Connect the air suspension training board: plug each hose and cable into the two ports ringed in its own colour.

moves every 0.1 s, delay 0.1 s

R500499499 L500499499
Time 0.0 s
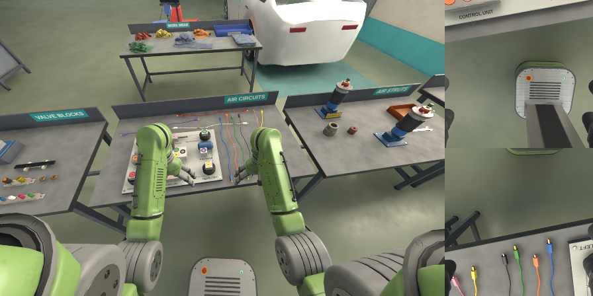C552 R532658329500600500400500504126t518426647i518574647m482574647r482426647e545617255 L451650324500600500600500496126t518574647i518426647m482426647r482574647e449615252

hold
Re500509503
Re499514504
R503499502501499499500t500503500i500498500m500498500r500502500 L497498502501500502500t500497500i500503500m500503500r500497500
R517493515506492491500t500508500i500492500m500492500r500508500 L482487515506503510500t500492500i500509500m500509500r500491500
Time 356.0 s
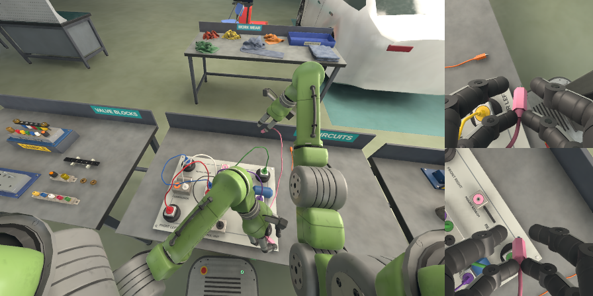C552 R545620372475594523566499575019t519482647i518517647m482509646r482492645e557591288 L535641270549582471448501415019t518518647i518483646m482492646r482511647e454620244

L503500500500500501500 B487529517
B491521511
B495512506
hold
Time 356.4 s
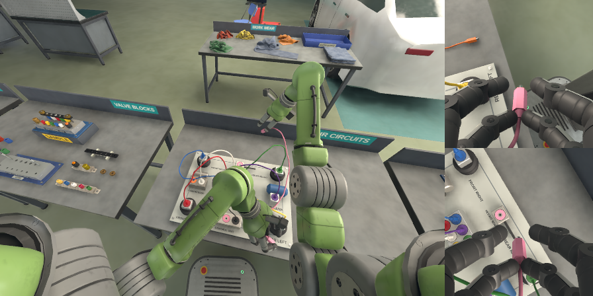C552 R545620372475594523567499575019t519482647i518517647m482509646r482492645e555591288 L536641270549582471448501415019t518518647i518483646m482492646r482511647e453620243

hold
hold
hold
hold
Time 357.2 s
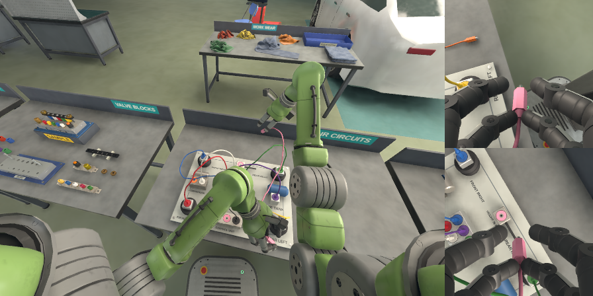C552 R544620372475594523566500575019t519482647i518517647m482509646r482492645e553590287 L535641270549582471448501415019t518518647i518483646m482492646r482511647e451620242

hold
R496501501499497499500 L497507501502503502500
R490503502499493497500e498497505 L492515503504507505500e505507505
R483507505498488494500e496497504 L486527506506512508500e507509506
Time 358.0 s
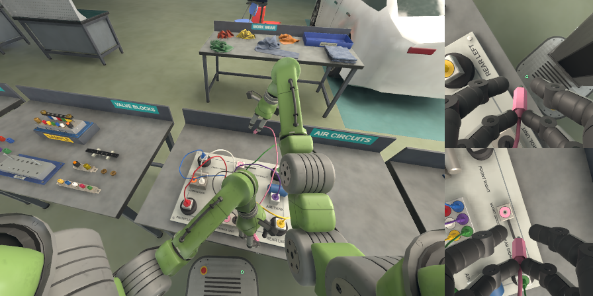C553 R534624375483598511546498589019t519482647i518517647m482509646r482492645e547587294 L526658275526593474426501432019t518518647i518483646m482492646r482511647e453622244

R471506504497486489500 L479533509515523510500
R475505502498488490500 L479529510516524508500
R480503501498491492500 L479526510517525507500
R488501500499495495500 L480520511518526505500
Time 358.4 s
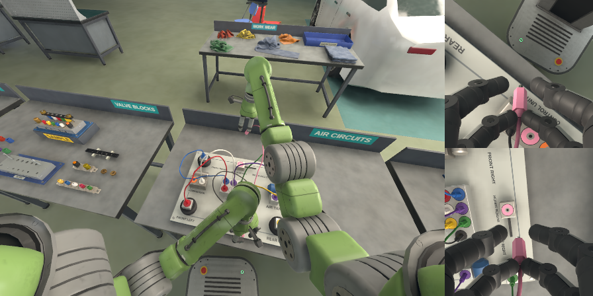C553 R524627377497600504528497596019t519482647i518517647m482509646r482492645e538585300 L517671280507599489408503462019t518518647i518483646m482492646r482511647e453627243

R495500500500498498500 L480514511518528504500
L482508511518529502500
L483503511517530501500
L483500512517530499500
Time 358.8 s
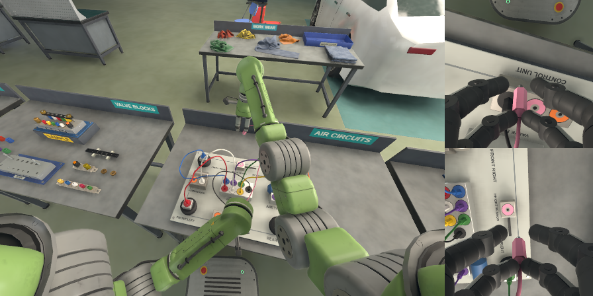C553 R522628378500600503525497597019t519482647i518517647m482509646r482492645e535584302 L509677286504599513400503502019t518518647i518483646m482492646r482511647e445635239

L483499513516530497500
L484502513514528495500
L485505512513525494500
L490508508510518496500
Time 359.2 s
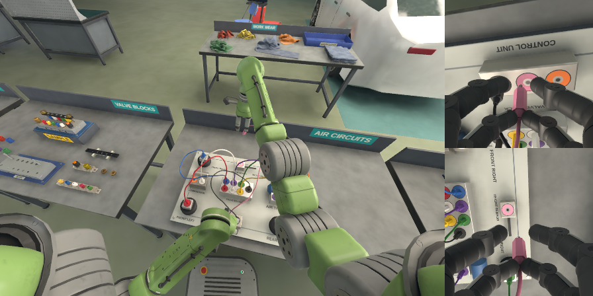C553 R522628378500600503525497597019t519482647i518517647m482509646r482492645e536584302 L503677292518594530410504543019t518518647i518483646m482492646r482511647e434640230

L495509504506511498500
L499507502
Le500506498
hold
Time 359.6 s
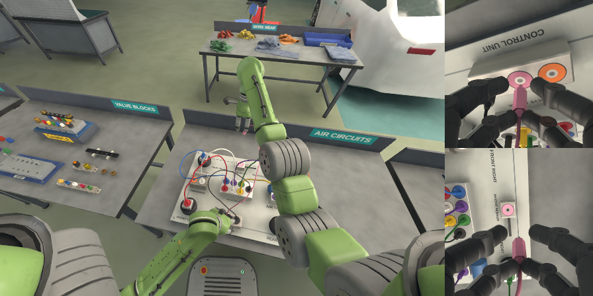C552 R522628378500600503525497597019t519482647i518517647m482509646r482492645e536584302 L501680295526591534417503555019t518518647i518483646m482492646r482511647e429640223

hold
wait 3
R501499498
hold
R501499498
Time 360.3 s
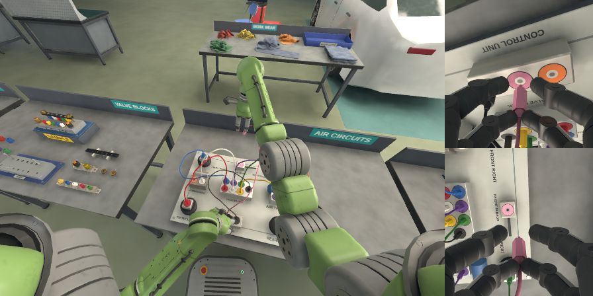C553 R522628378500600503525497597019t519482647i518517647m482509646r482492645e536584302 L501680294526591534417503555019t518518647i518483646m482492646r482511647e429640223

hold
hold
L500502498501500499500
L500504498502500498500
L500506498
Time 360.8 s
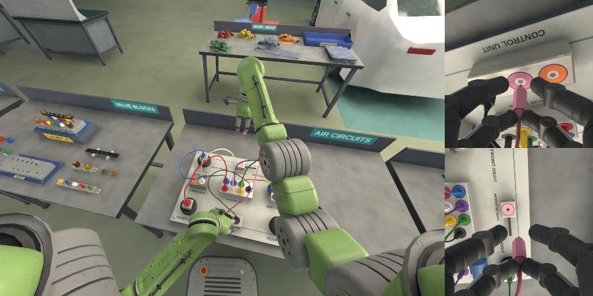C553 R522628377500600503525497597019t519482647i518517647m482509646r482492645e536584302 L501681294526590534417504555019t518518647i518483646m482492646r482511647e428640223

L501506499
L501506499501500502500
L501506499502500503500
L500512499
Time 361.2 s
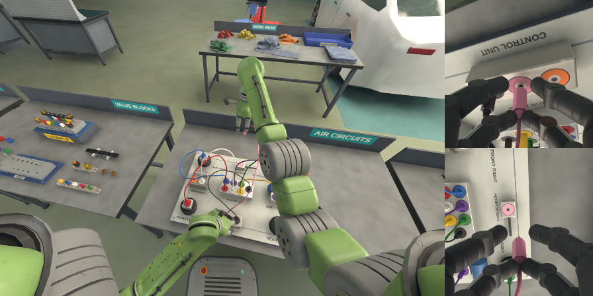C552 R522628378500600503525497597019t519482647i518517647m482509646r482492645e536584302 L501683294526590536417502555019t518518647i518483646m482492646r482511647e427640222

L500517499
L499519498
L498518497
L499517497
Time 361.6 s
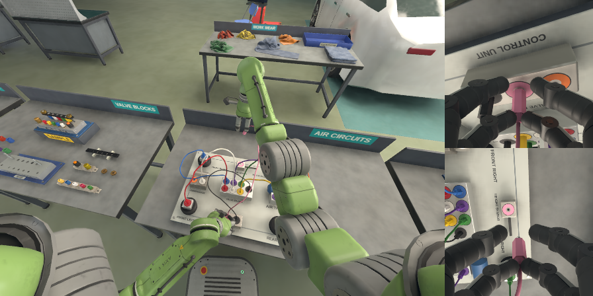C552 R522628378500600503525497597019t519482647i518517647m482509646r482492645e536584303 L502686295526588539416501555019t518518647i518483646m482491646r482510644e427640223

hold
hold
L500509499
R502500501500499500500 L500503499
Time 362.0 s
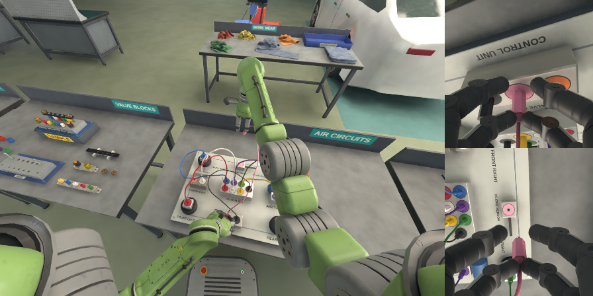C552 R522628378500600503525497597019t519482647i518517647m482509646r482492645e536584303 L501686295527588539416501555019t518518647i518483646m482491645r482511644e426640223

L501498499
R501499499500500500500 L502495499
L502495499
L501496499
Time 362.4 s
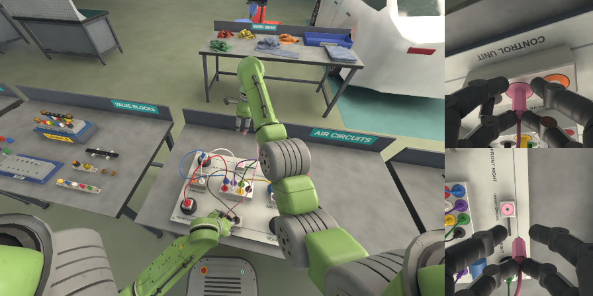C553 R522628378500600503524497597019t519482647i518517647m482509646r482492645e536584302 L501685294525590537417500555019t518518647i518483646m482492645r482510646e426640222

Lm500508497r500488495
Lm500507497
R501501499 Lm500488502r500510501
R500509498500499498500 Lm500486502r500512501
